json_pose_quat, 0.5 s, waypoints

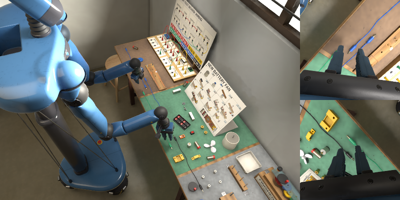R 495 -335 109, 16 -22 -96, -79 56 -26, 25. L 495 171 108, 16 22 -96, 79 55 25, 30. Base. Camera 144 -896 1339, 23 56 -80, 93 -38 0
{"right": {"position": [0.495, -0.335, 0.109], "rotation": [0.022, -0.450, 0.882, -0.136], "gripper": 0.025}, "left": {"position": [0.495, 0.171, 0.108], "rotation": [0.020, 0.453, 0.881, 0.134], "gripper": 0.030}, "base": [0.000, 0.000, 0.000]}

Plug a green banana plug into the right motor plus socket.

{"right": {"position": [0.521, -0.361, 0.105]}, "left": {"position": [0.502, 0.140, 0.077], "rotation": [-0.160, 0.569, 0.773, 0.230]}}
